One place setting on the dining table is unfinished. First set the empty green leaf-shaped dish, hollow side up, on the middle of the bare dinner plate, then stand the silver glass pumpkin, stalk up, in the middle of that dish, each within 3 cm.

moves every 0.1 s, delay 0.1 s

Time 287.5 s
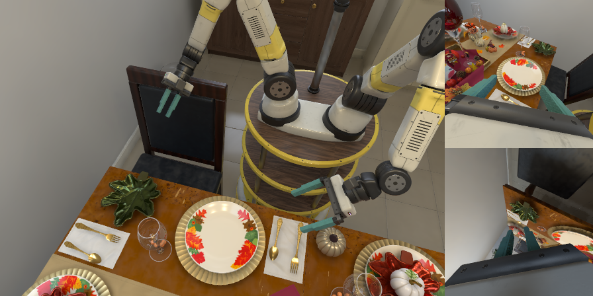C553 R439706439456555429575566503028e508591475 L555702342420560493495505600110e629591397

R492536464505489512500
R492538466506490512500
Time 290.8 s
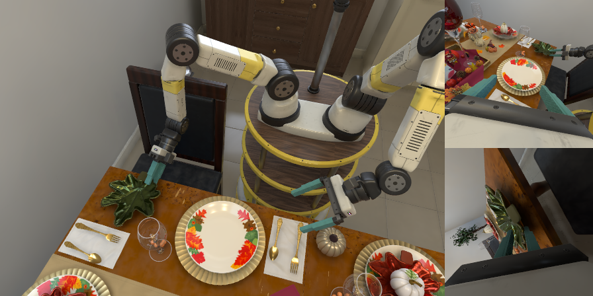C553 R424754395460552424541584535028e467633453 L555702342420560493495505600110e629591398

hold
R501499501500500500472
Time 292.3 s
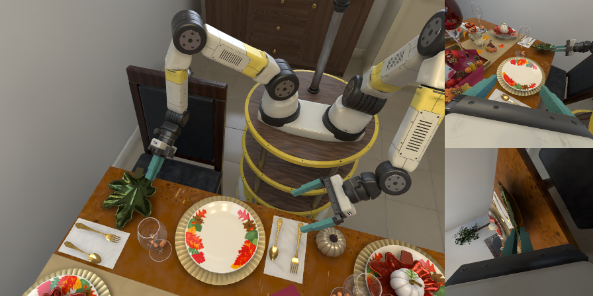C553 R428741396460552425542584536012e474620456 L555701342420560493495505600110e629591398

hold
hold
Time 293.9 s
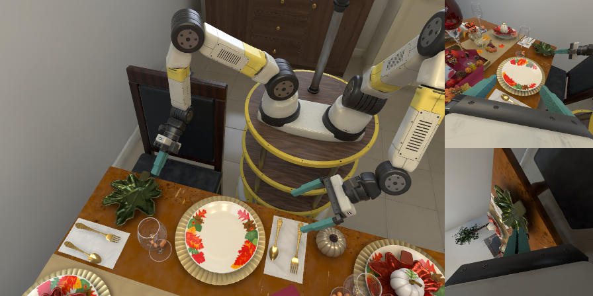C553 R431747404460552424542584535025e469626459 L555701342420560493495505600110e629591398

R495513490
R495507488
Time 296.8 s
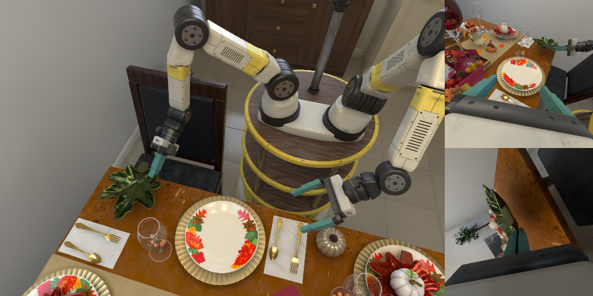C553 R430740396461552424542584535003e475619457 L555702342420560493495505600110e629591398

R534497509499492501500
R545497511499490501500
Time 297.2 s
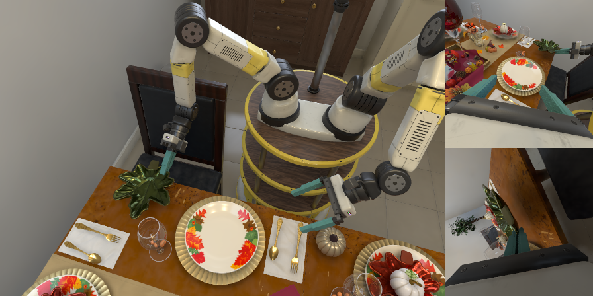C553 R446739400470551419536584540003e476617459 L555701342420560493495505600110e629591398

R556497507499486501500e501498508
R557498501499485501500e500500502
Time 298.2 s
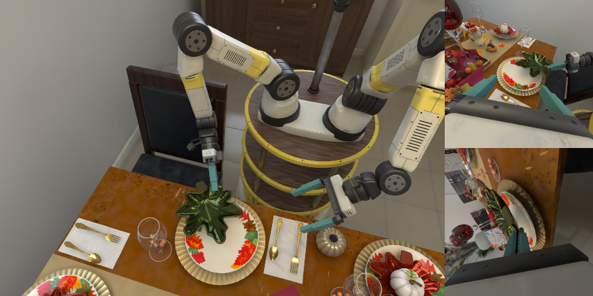C553 R496741373519550416507585552003e477620443 L555702342420560493495505600110e629591398

R516510471499493500500
R509517485499496500500
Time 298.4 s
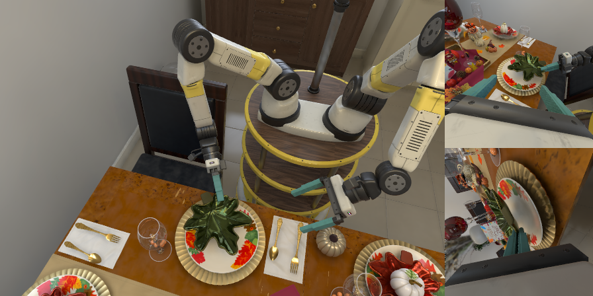C553 R500743366524550417504585552003e477623437 L555702342420560493495505600110e629591398

R504518495
R501517500
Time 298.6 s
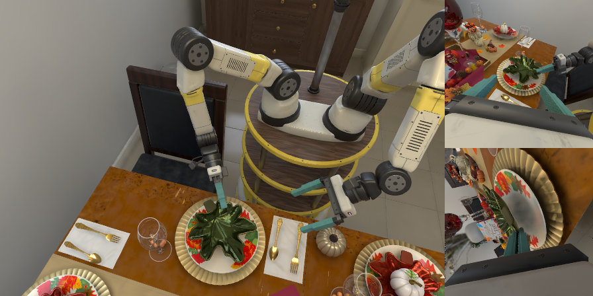C553 R501747365526550417503585552003e475627434 L555702342420560493495505600110e629591398

R500513501
R500509501499500500500
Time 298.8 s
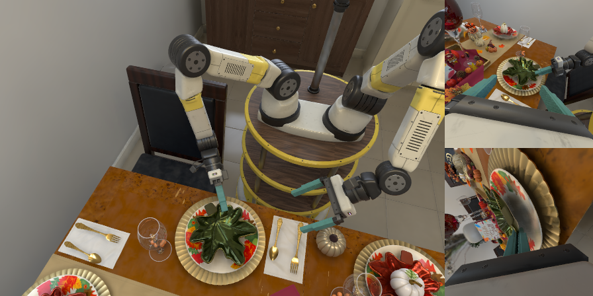C553 R501751364526550417503585552003e473631433 L555701342420560493495505600110e629591398

R501504501
hold
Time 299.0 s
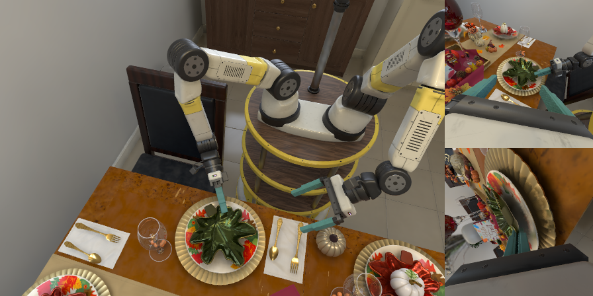C553 R501753364526550417504585552003e473632433 L555701342420560493495505600110e629591398

hold
hold
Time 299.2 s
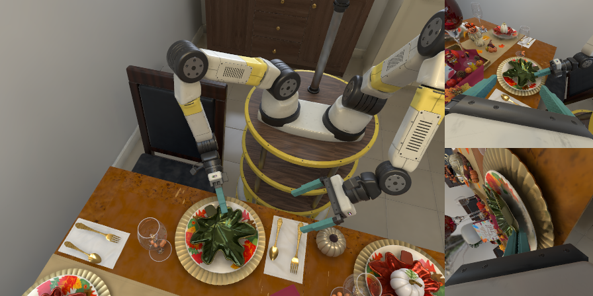C553 R501753364526550417503585552003e473632433 L555701342420560493495505600110e629591398

R501499500499500500519
hold
hold
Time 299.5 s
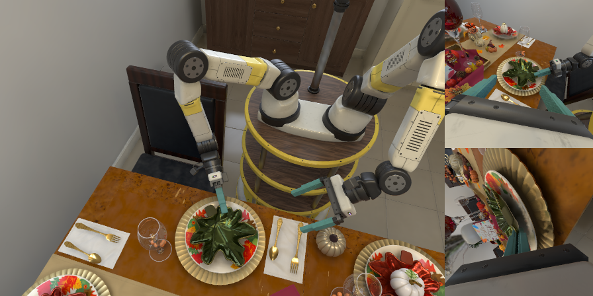C553 R501753364526550417504585552003e473632433 L555702342420560493495505600110e629591398

R500498501
hold
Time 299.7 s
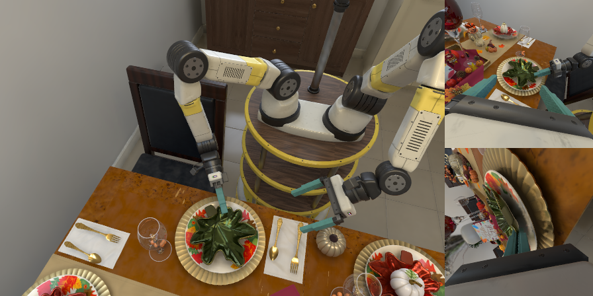C553 R501753364526550417504585552022e472632433 L555701342420560493495505600110e629591398

R500499501500500500500
R500498505 L504502501500499499500
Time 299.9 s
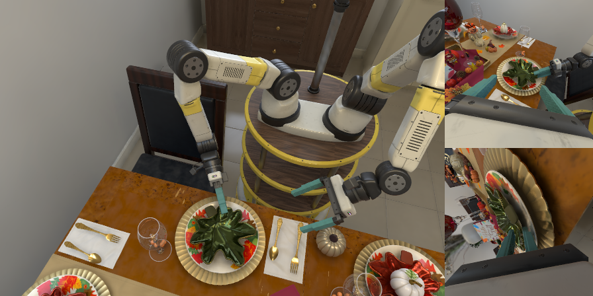C553 R501753364526550417504585552022e472632433 L555701342420560493495505600110e629591398

R498494511 L511506501501496498500
R495491518 L520513501502492497500
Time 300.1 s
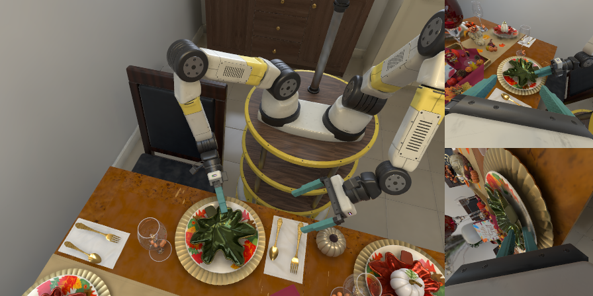C553 R500752366526550417504585552022e473631434 L557703342422561491493504600110e630591398

R492488521e499490519 L529519500503488495500
R485486518501498500500 L535524500504486493500
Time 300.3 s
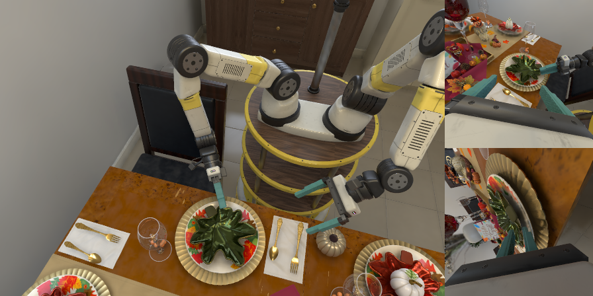C553 R498749371526550417504585552022e473629439 L562707342425564486484503599110e631591399

R476483512503495501500 L539527501504485493500
R467480506505493503500 L540528501504484493500
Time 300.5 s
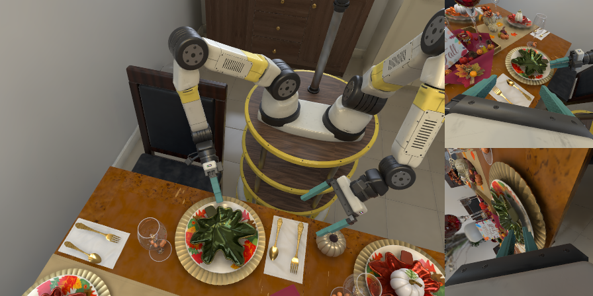C553 R493746374528551419501584554022e475624442 L571713342430569480473501596110e632591399

R461477503507491503500 L540527501504484492500
R459477502507491503500 L540527502505484492500
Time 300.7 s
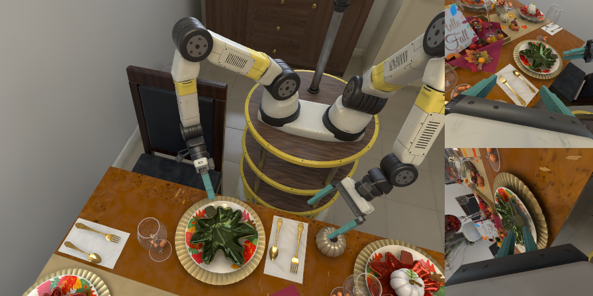C553 R482740374533557425494581559022e479618443 L581721342439574473459499591110e633591399

R461478501506492503500 L540528502505484492500
R468481501505493502500 L539527502504484492500
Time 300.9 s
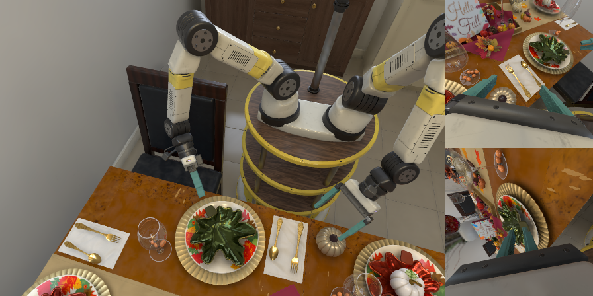C553 R476736375535560429490578561022e482614443 L588725342445578470450499587110e634592397

R477486501504495502500 L538525502504485493500
R488492501 L532520502503488494500
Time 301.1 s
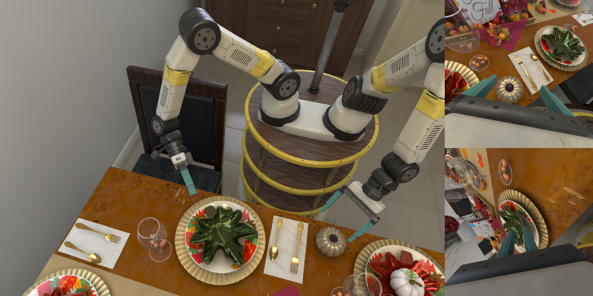C553 R470733375538563432486576563022e483613442 L596731342453581466441499580110e634593395

R496497501 L523514501502491496500
R500499501500500500500 L513508502501495497500
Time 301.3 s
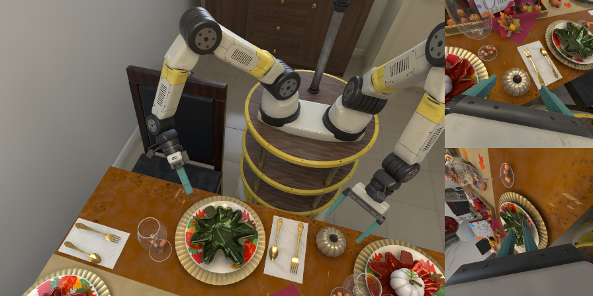C553 R469732375538564433486576564022e483613442 L601734342458583464435500576110e633594394

L506503501
hold
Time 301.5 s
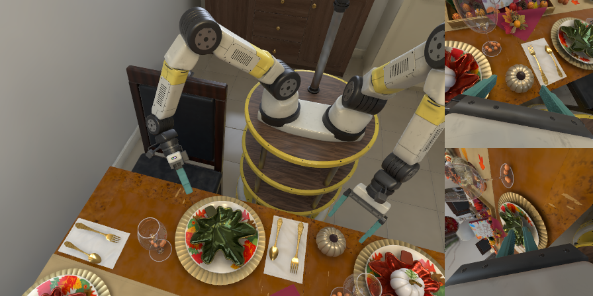C553 R469732375538564433486576564022e483613442 L603735342459584464434500575110e633594393

hold
hold
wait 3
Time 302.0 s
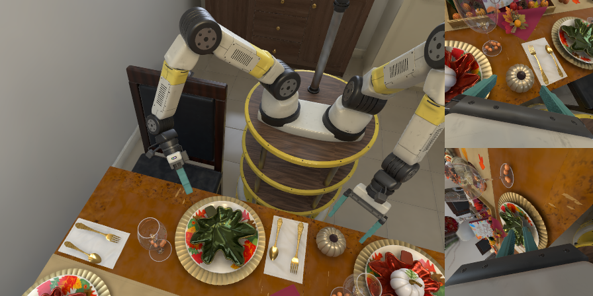C553 R469732375538564433486576564022e483613442 L603735342460584464434500575110e633594393

hold
R500499501500500500540 L497505499
R500499501500500500540 L494513497
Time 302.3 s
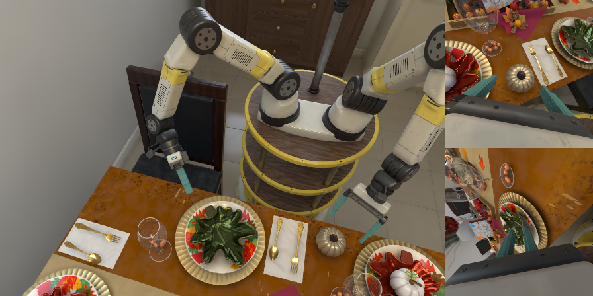C553 R469732375538564433486576564022e483613442 L602736342459584464434500575110e632595392

R501499500500500500540 L491520496
R501499500500500500540 L490522495
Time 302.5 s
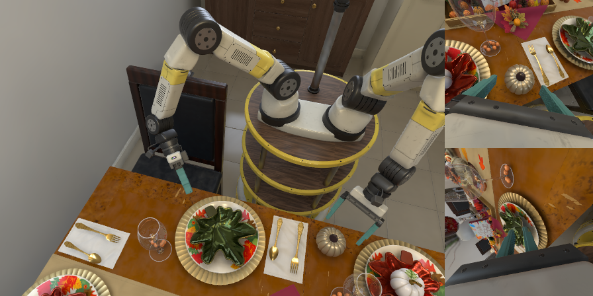C553 R469732375538564433486576564034e483613442 L600740341459584464434500575110e629598387

R501499501500500500540 L490520495
R501499501500500501540 L492516495
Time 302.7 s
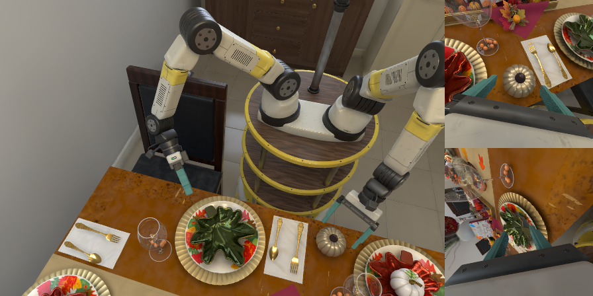C553 R469732375538564433486576564062e483613442 L597746339460584464434500575110e625602382

R501499501500500501540 L493514495
R501499501500500500540 L494514495
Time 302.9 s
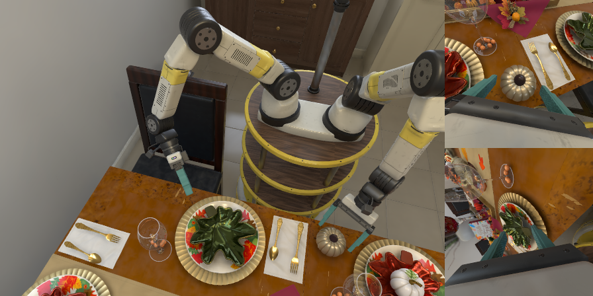C553 R469732375537564433486575564084e483613442 L596748338459584464434500575110e623605379

R501499501500500500526 L495513495
L496510496
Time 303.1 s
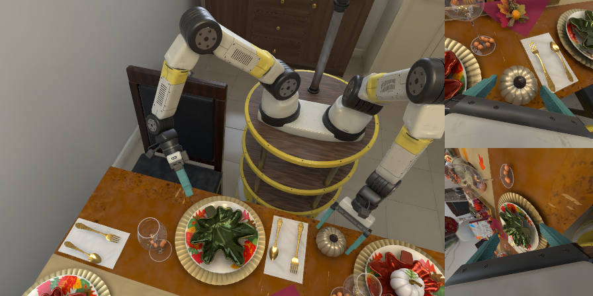C553 R469732375537564433486575564110e483613442 L594752337460584464434500575110e621607376

L498505498
hold
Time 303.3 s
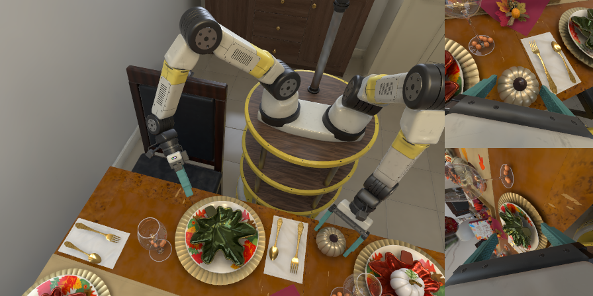C553 R469732375537564433486575564110e483613442 L594753336459584464434500575110e619609375

hold
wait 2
L500500500501499500483
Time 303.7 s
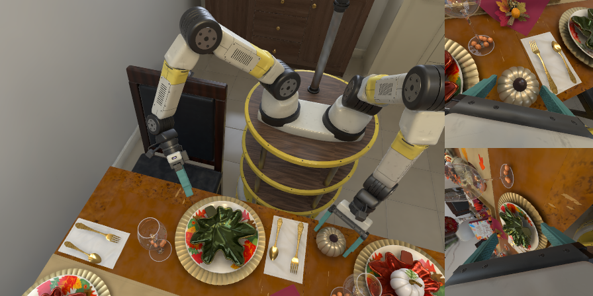C553 R469732375537564433486575564110e483613442 L594753336459584464434500575110e619609375

hold
hold
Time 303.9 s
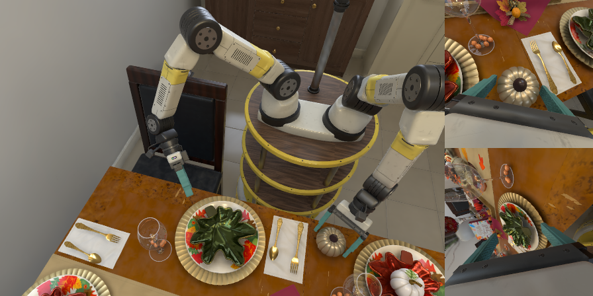C553 R469732375537564433486575564110e483613442 L594753336460584464433500574107e619609375

L501499501
hold
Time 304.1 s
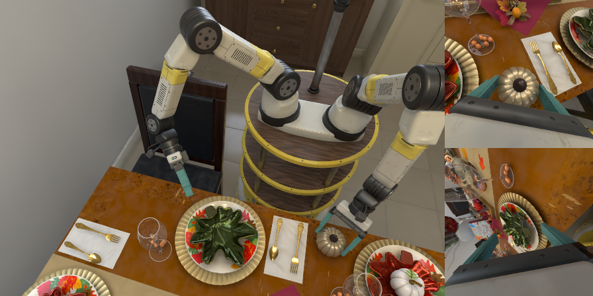C553 R469732375537564433486575564110e483613442 L594753336460584464433500575098e619609375

hold
L501495501499501501495
L500486501
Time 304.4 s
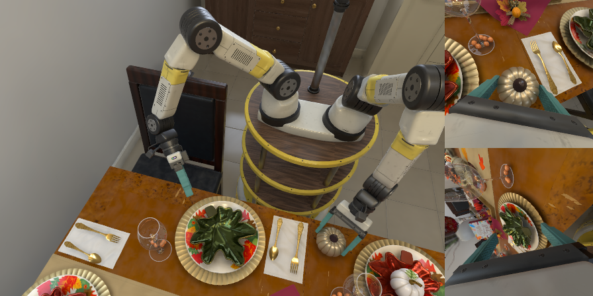C553 R469732375537564433486575564110e483613442 L594752336459584464434500575097e620608375

L496477501500500500500
L490469501
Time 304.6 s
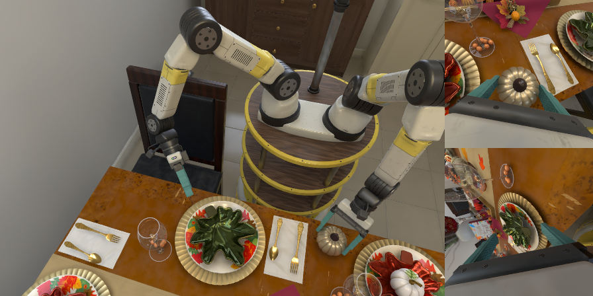C553 R469732375537564433486575564110e483613442 L593748336459584464434500575097e621604379

L487470501
L488478501
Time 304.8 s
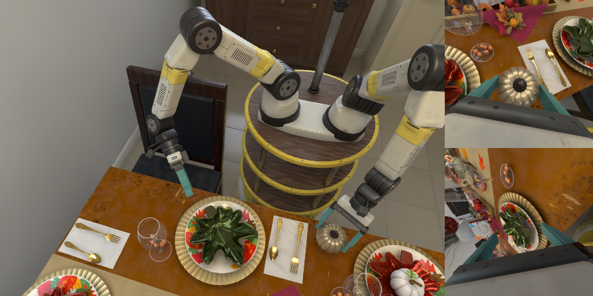C553 R469732375537564433486575564110e483613442 L590741336460584464434500575097e623599386

L492488501
L497495501
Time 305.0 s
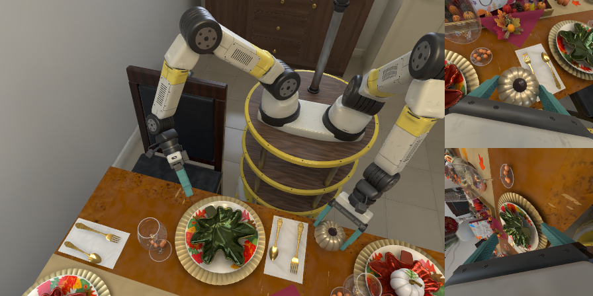C553 R469732375537564433486575564110e483613442 L588738337460584464434500575097e623597388

hold
hold
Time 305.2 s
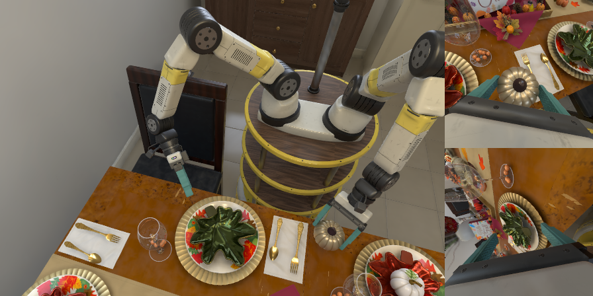C553 R469732375537564433486575564110e483613442 L587738337459584464434500575097e623597388

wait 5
L492499502500501500500
L480498503500503500500
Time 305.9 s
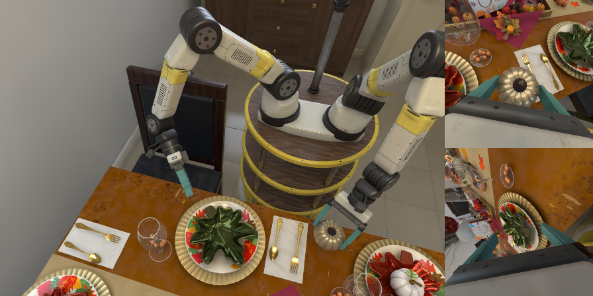C553 R469732375537564433486575564110e483613442 L587738337459584464434500575097e622597388

L466497503500505500500
L455496504500506500500
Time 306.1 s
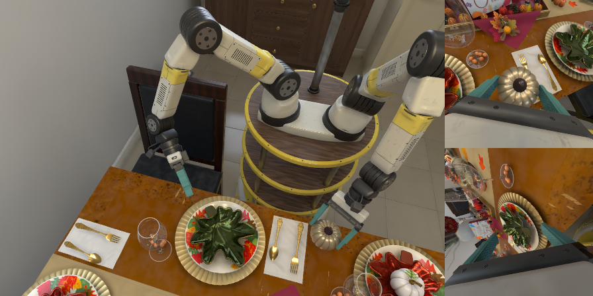C553 R469732375537564433486575564110e483613442 L581738337459584466436500577097e619597388

L448495505500506500500
L446495505499507501500
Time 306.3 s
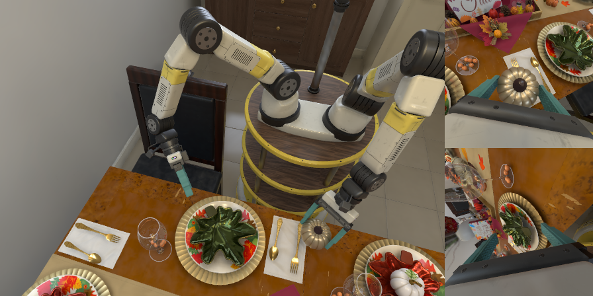C553 R469732375537564433486575564110e483613442 L570737338457584468440500580097e614598389

L446496505499507501500
L447497505500507500500
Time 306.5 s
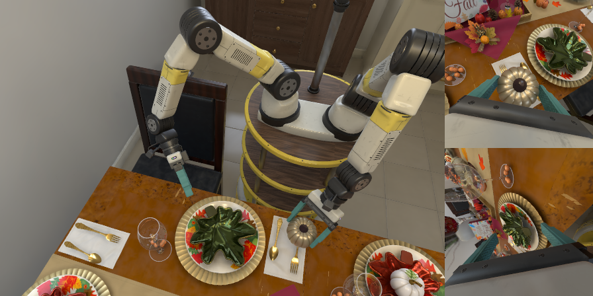C553 R469732375537564433486575564110e483613442 L558736339455584470444500583097e608599389

L446497505500507500500
L446497505500507501500
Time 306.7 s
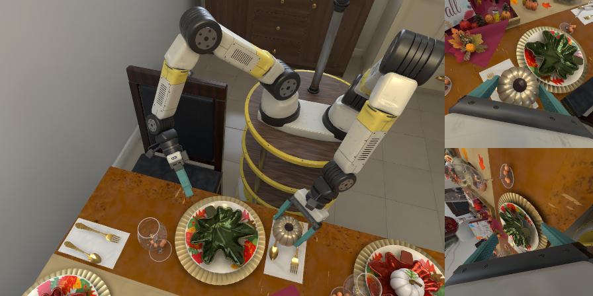C553 R469732375537564433486575564110e483613442 L543736340454584473450500586097e603600389

L446498505500508501500
L446498505500508501500
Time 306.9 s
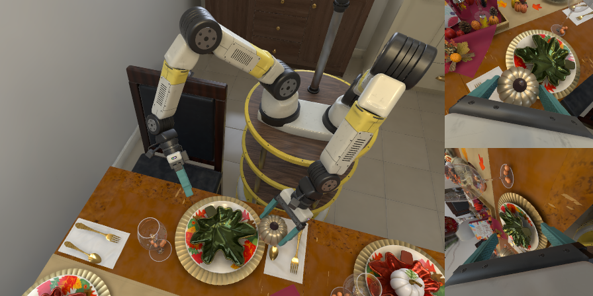C553 R469732375537564433486575564110e483613442 L534736341452584475453500588097e600603387

L446499505500507501500
L447500505499507501500
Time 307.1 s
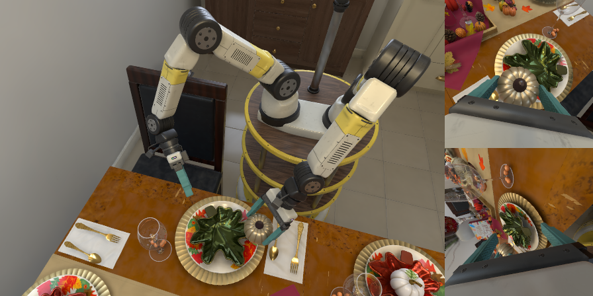C553 R469732375537564433486575564110e483613442 L522736342451584478459500591097e597607384

L449500504499507501500
L454503504500506500500
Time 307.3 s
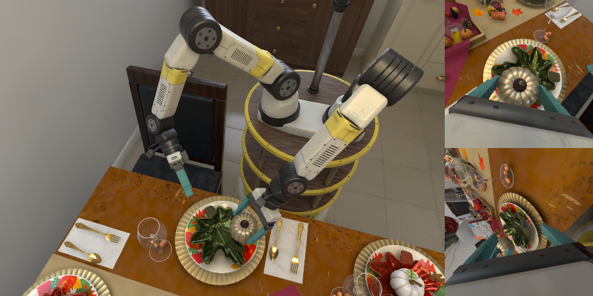C553 R469732375537564433486575564110e483613442 L510736343450584480464500593097e594612380

L469512503500504500500
L484521502500502501500
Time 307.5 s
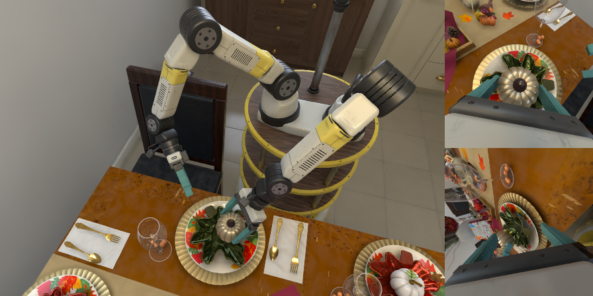C553 R469732375537564433486575564110e483613442 L500737344449585483467500595097e591617377

L494522502
L499519501
